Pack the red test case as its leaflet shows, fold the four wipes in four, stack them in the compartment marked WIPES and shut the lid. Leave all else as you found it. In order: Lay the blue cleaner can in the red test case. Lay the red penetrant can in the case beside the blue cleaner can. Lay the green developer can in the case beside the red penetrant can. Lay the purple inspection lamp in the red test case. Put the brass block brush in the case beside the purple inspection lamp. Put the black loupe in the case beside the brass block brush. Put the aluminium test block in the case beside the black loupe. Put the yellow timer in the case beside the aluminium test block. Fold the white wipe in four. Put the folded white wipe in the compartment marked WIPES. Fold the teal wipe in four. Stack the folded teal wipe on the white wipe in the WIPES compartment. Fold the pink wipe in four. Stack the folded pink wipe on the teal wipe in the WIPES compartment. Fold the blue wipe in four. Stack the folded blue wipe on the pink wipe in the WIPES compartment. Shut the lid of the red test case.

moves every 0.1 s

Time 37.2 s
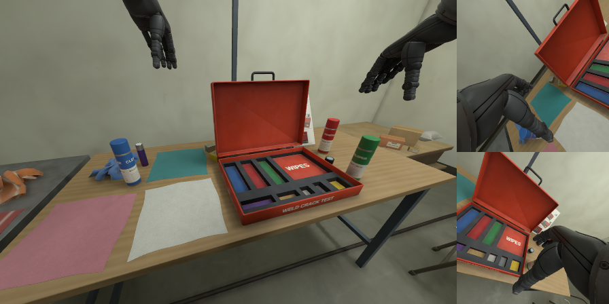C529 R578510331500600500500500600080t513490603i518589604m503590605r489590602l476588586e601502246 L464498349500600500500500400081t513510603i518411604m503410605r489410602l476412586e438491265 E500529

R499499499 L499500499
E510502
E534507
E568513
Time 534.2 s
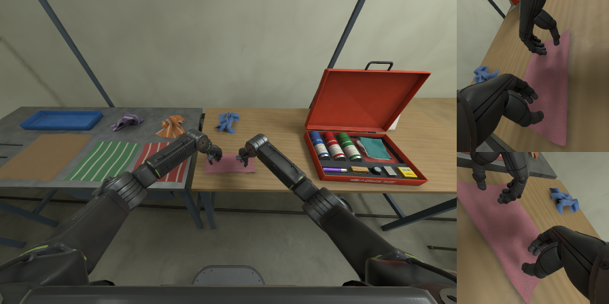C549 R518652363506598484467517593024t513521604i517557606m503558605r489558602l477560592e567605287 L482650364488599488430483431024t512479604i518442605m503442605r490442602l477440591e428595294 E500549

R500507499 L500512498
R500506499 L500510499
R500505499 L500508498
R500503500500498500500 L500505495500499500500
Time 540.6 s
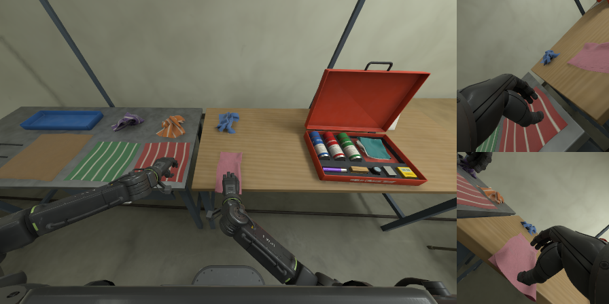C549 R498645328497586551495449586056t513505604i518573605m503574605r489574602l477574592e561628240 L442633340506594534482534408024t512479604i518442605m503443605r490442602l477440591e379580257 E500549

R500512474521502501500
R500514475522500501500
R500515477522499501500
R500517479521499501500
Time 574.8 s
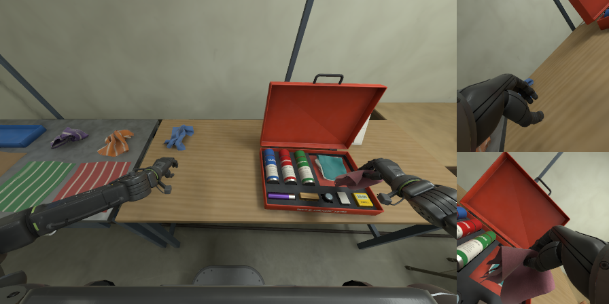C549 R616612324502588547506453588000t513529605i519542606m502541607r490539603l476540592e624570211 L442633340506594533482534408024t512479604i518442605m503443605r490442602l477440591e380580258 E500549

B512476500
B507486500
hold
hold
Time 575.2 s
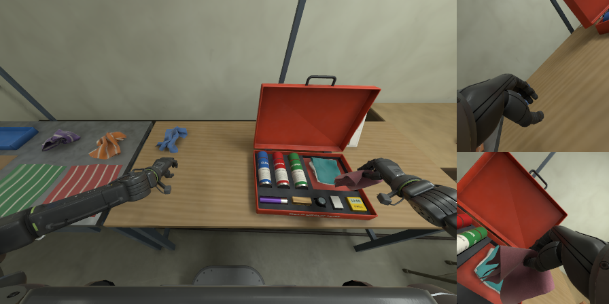C549 R616612324502588547506453588000t513529605i519542606m502541607r490539603l476540592e622570209 L441634340506594533482534408024t512479604i518442605m503443605r490442602l477440591e377580256 E500549

hold
hold
hold
hold
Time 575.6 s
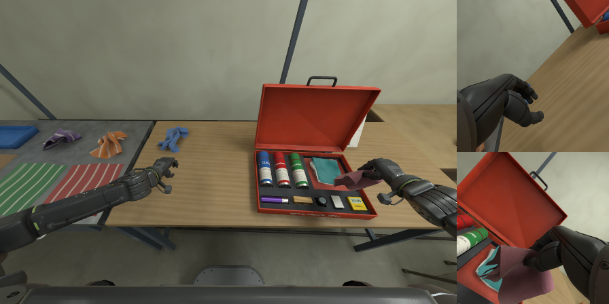C549 R617611324503588547506453588000t513529605i519542606m502541607r490539603l476540592e623570210 L442634340506594533483534408024t512479604i518442605m503443605r490442602l477440591e379580257 E500549

hold
hold
hold
hold
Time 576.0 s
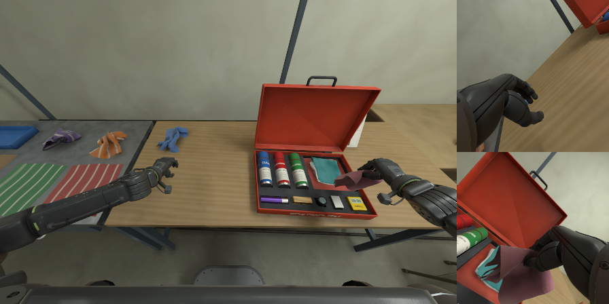C549 R617611324503588547506453588000t513529605i519542606m502541607r490539603l476540592e623570210 L442634340506594534482534408024t512479604i518442605m503443605r490442602l477440591e379580257 E500549

hold
hold
hold
hold
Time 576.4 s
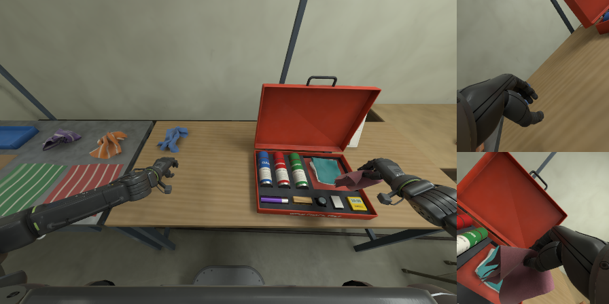C549 R617611324503588547506453588000t513529605i519542606m502541607r490539603l476540592e623570210 L442634340506594533482534408024t512479604i518442605m503443605r490442602l477440591e379580257 E500549

hold
hold
hold
hold
hold
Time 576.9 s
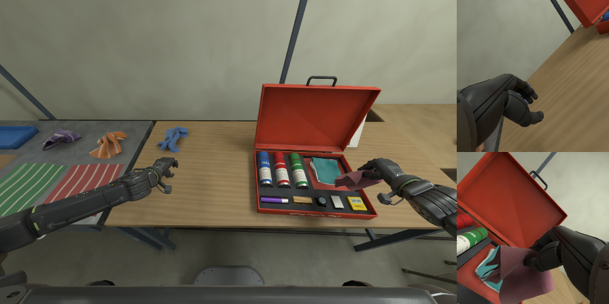C549 R617611324503588547506453588000t513529605i519542606m502541607r490539603l476540592e623570210 L442634340506594533482534408024t512479604i518442605m503443605r490442602l477440591e379580257 E500549

Re498506499
Re495515497
Re491526496
Re487534496
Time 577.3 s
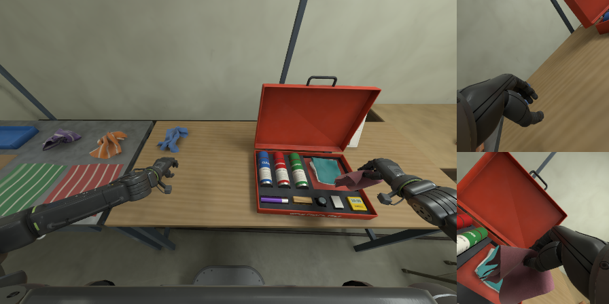C549 R617611324503588547506453588000t513529605i519542606m502541607r490539603l476540592e622573209 L442634340506594533482534408024t512479604i518442605m503443605r490442602l477440591e379580257 E500549

Re484539497
R499500499e482539499
R499503500499500500500e488527502
R499508501497500500500e495514505
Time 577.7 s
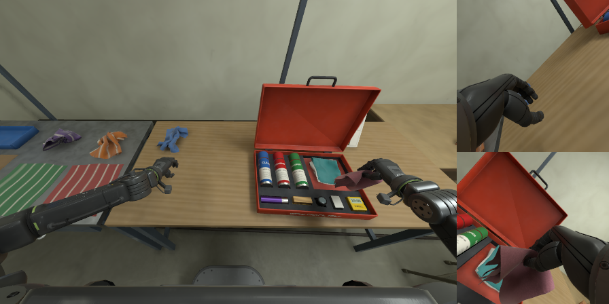C549 R617612324503589546506453588000t513529605i519542606m502541607r490539603l476540592e617585209 L442634340506594534482534408024t512479604i518442605m503443605r490442602l477440591e379580257 E500549

R499513502495500500500e501503508
R499517503493499500500e504499511
R499519504492499500500e506496513
R499519505492500501500e507495515
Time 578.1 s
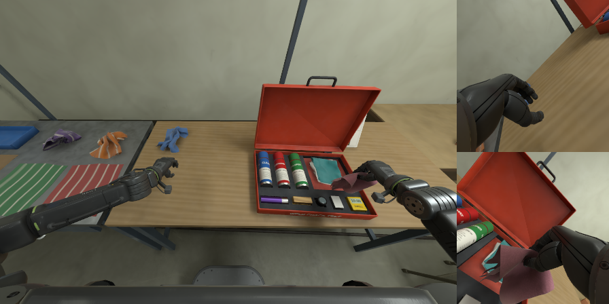C549 R617618326502592539505461592000t513529605i519542606m502541607r490539603l476540592e617586212 L442634340506594534482534408024t512479604i518442605m503443605r490442602l477440591e379580257 E500549

R499518507492500501500e509493518
R500516510492500500500e510492521
R500513513492500500500e510491524
R500511516492500500500e511489527
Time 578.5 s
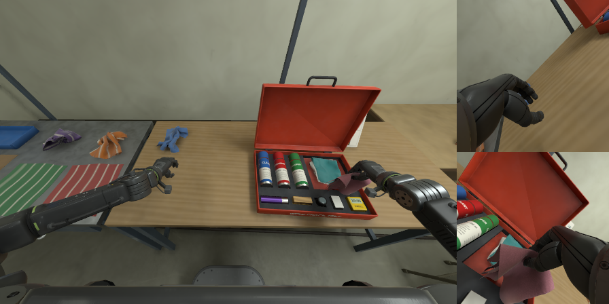C549 R617624329502595531505469595000t513529605i519542606m502541607r490539603l476540592e620584218 L442634340506594534482534408024t512479604i518442605m503443605r490442602l477440591e379580257 E500549

R500509517492500500500e511487529
R501509518492500500500e510486530
R501508518493500500500
R501508517493500500500
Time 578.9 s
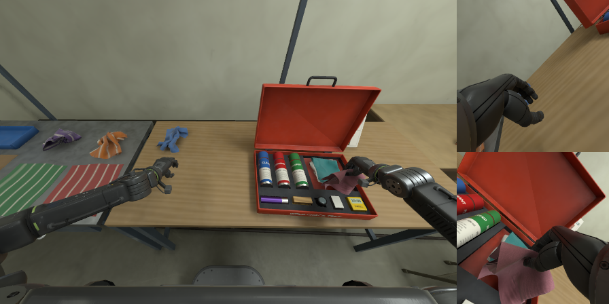C549 R617627335501598522505478597000t513529605i519542606m502541607r490539603l476540592e623580227 L442634340506594534482534408024t512479604i518442605m503443605r490442602l477440591e379580257 E500549

R501508517493500501500
R502509517493500501500
R502509517494500500500
R502510517494500500500
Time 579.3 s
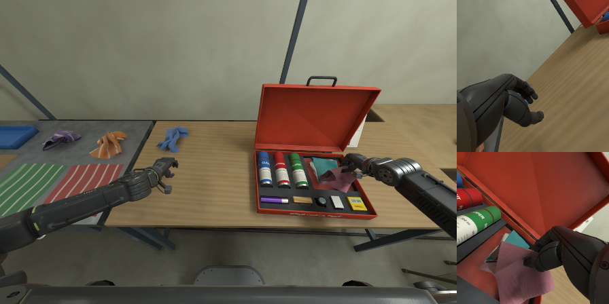C549 R617630340501599515506485599000t513529605i519542606m502541607r490539603l476540592e624578237 L442634340506594534482534408024t512479604i518442605m503443605r490442602l477440591e379580257 E500549

R500510517494500500500
R500510517493500500500
R499510517493500500500
R499510517494500500500
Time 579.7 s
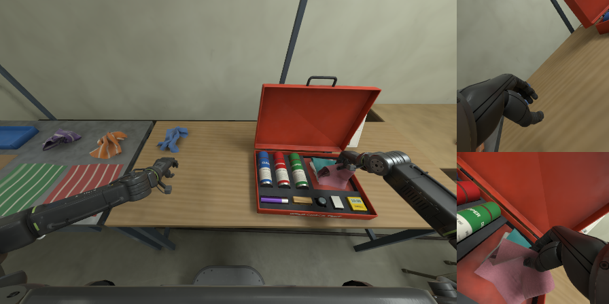C549 R618634345500600507506493600000t513529605i519542606m502541607r490539603l476540592e621584245 L442634340506594534482534408024t512479604i518442605m503443605r490442602l477440591e379580257 E500549

R499510516494500500500
R500511515494500500500
R500511514493500500500
R500511513493500500500
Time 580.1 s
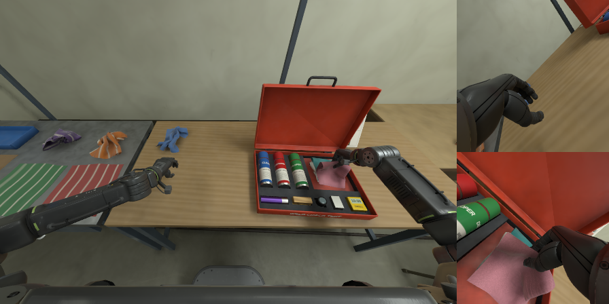C549 R618638351500600499506501600000t513529605i519542606m502541607r490539603l476540592e617588253 L442634340506594534482534408024t512479604i518442605m503443605r490442602l477440591e379580257 E500549

R500511513493500500500
R500511512493500500500
R500511513493500500500
R500511512493500500500
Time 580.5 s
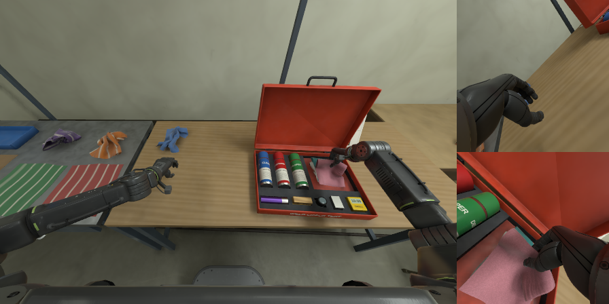C549 R618642355500600491506509599000t513529605i519542606m502541607r490539603l476540592e613591261 L442634340506594534482534408024t512479604i518442605m503443605r490442602l477440591e379580257 E500549

R500510512494500500500
R499510511494500500500
R499508509495500500500
R499506507496500500500
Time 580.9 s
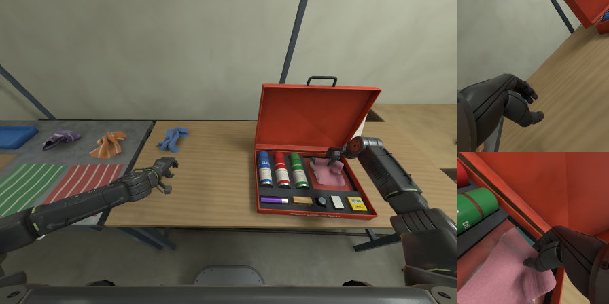C549 R618646359499599484505516599000t513529605i519542606m502541607r490539603l476540592e608591269 L442634340506594533483534408024t512479604i518442605m503443605r490442602l477440591e379580257 E500549

hold
R500501501
hold
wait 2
Rt501516495i498493497m502494497r500500499
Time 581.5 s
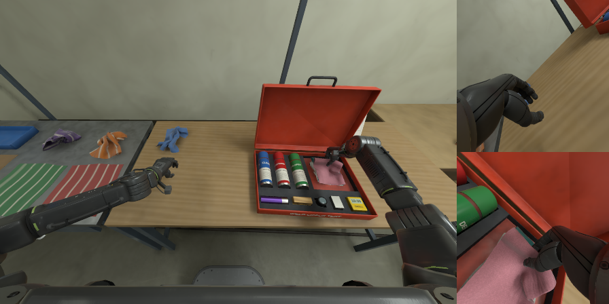C549 R618646359499598482505518598000t513529605i519542606m502541607r490539603l476540592e606591271 L442634340506594533482534408024t512479604i518442605m503443605r490442602l477440591e379580257 E500549

Rt501507497i499501500m501503499r499508501l498507501
Rt500493499i500514501m501517501r499518501l498517501
Rt500486499i500520500m501518499r499523500l500522500
Rt500484500i500519499m501518499r501517499
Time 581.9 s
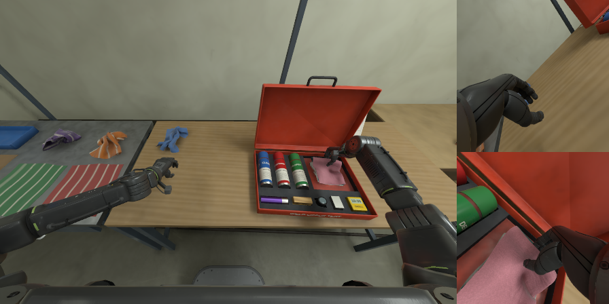C549 R618646359499598482505518598016t513524604i518553607m503554607r489555603l474555593e606591271 L442634340506594533482534408024t512479604i518442605m503443605r490442602l477440591e379580257 E500549

Rt500490500i500511499
Rm500505499l502505499
Rt500499500l501503499
hold
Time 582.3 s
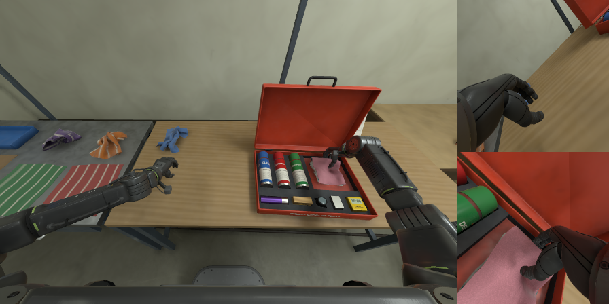C549 R618646359499598482505518598036t513515604i518564606m504564605r490564602l477565592e606591271 L442634340506594533482534408024t512479604i518442605m503443605r490442602l477440591e379580257 E500549

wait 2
R499498499
hold
R500498500502500500500
R500497500504500500500
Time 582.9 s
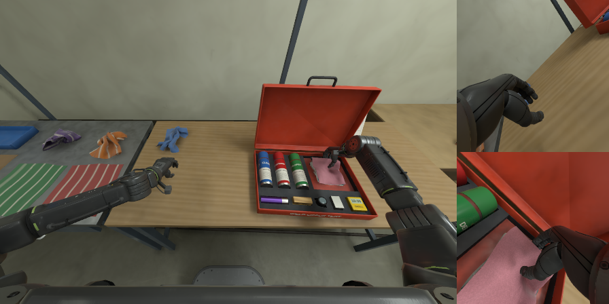C549 R618646360499599483505517598036t513515604i518564606m504564605r490564602l477566591e606591271 L442634340506594533482534408024t512479604i518442605m503443605r490442602l477440591e379580257 E500549

R500497501505500500500
R500496502506500500500
R500495503507500500500
R500493504507500500500
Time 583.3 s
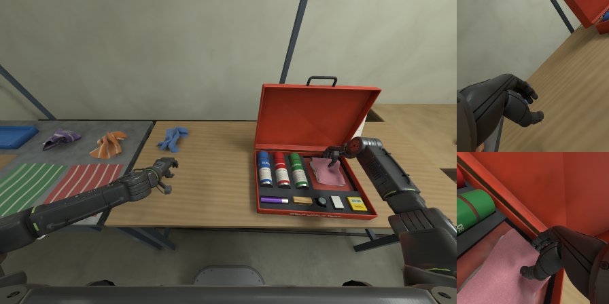C549 R618645361499599489505511599036t513515604i518564606m504564605r490564602l477566591e607592269 L442634340506594533482534408024t512479604i518442605m503443605r490442602l477440591e379580257 E500549

R500492503507500499500
R499490503506500499500
R500488503506500500500
R500488502506500500500
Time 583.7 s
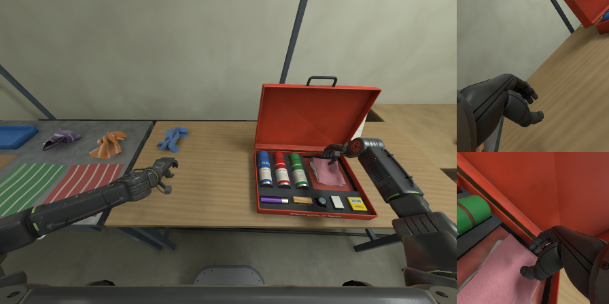C549 R618642362500600496506504600036t513515604i518564606m504564605r490564602l477566591e609592267 L442634340506594533482534408024t512479604i518442605m503443605r490442602l477440591e379580257 E500549

R500491501
hold
hold
hold
R499496498501500500500t500502500i500498500r500498500l500498500 L501499499t500502500i500498500m500498500r500498500l500498500
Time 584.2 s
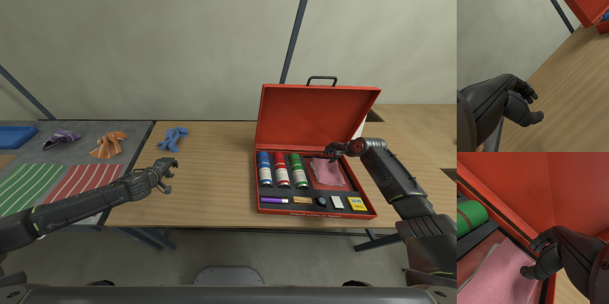C549 R618640363500600500505500600036t513515604i518564606m504564605r490564602l477566591e609592266 L442634340506594533482534408024t512479604i518442605m503443605r490442602l477440591e379580257 E500549

R498492497502500500500r500497500l500497500 L503499499t500503500i500497500m500497500r500497500l500497500
R497486495503500500500t500507499i500496499m500499500 L506498499m500497500
R495482494504500500500t500501500i500499500 L507497499499500500500
R491480491505500500500t500504499i500497499 L509497499
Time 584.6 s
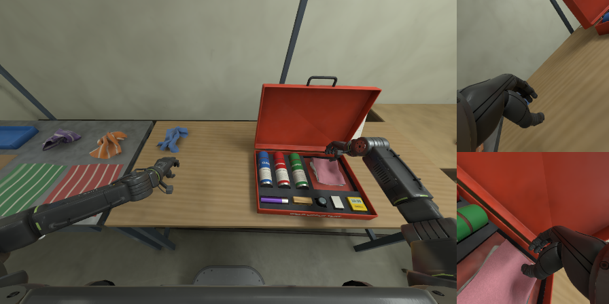C549 R617637362500600503506497600030t513519604i518561605m504563605r490561602l477563591e611591263 L444633340506594533483534408030t512482604i518439605m503439605r490439602l477437591e379581257 E500549

R486480489505499500500t500499500i500500501m500499500 L510497500
R479481485505499500500t500501500i500499500 L511497500499500500500
R473482481505498500500t500505500i500497500m500499500 L511496500
R467484478505497500500t500499501i500501500m500498501 L511496499499500500500
